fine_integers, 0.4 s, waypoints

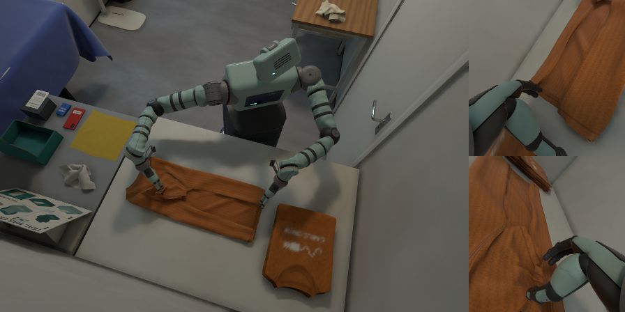R 396 -592 78, 8 1 -100, 93 35 8, 50, tips 13 8 105, 18 71 105, 3 71 105. L 581 -97 72, 1 0 -100, -62 78 -1, 81, tips 12 22 96, 18 -101 97, 3 -102 98. Base. Camera 896 -350 1315, -40 11 -91, 24 97 1
39575,-59231,7765,17541,25313,848,5013,1251,800,10469,1753,7062,10509,340,7086,10507,58129,-9725,7201,-10345,29601,-52,8060,1237,2239,9594,1762,-10112,9685,303,-10152,9793,0,0,0

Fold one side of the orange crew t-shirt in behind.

40677,-58965,7236,14711,27398,385,5024,1261,839,10457,1750,7085,10509,344,7094,10502,58117,-9723,7195,-10345,29609,-57,8060,1283,2241,9583,1756,-10116,9681,309,-10155,9787,9,1,2
